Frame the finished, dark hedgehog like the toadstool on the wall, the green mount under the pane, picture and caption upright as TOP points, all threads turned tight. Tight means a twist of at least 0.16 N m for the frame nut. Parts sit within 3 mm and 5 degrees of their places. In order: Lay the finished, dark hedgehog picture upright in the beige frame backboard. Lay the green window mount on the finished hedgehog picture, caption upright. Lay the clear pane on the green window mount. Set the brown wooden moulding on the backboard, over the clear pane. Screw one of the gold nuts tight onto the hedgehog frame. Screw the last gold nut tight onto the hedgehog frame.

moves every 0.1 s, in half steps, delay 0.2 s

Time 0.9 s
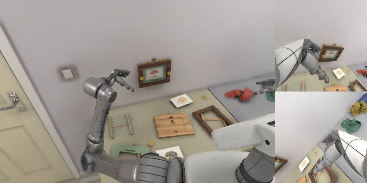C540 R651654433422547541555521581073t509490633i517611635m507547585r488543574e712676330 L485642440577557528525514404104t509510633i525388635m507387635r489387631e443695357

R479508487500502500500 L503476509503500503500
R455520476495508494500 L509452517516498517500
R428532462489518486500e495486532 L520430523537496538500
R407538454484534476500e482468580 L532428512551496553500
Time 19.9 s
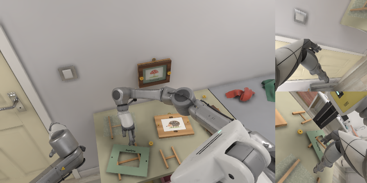C540 R479707401486599491538497408097t509495634i526609636m507607635r489544571e549642397 L399676372442581501517514403104t509510633i525388635m507387635r489387631e390651270

R514490455505546486500t502509500i500491500m500489500
R515492451505550486500t501509500i500491500m500489500
R514502460505548486500t501509500i500490500m500495500
R508512473503540490500t501503500i500496500m500496500
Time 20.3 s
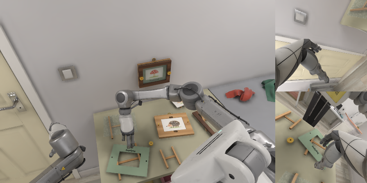C540 R482706393493600499511500401072t511507634i525596636m507593635r489544571e558638402 L399676372442581501517514403104t509510633i525388635m507387635r489387631e390651270

R504518485502526494500t501503500i500496500
R504518495501514496500t500503500i500498500
R503510500t500499500i500500499
R501502498t499500500i500499500
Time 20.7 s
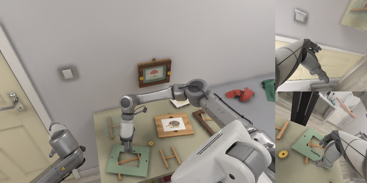C540 R483709389500600503485503401059t512513634i525589636m507587635r489544571e565637404 L399676372442581501517514403104t509510633i525388635m507387635r489387631e390651270

Rt500501500
hold
Rt500501500
R501508498
R501520498
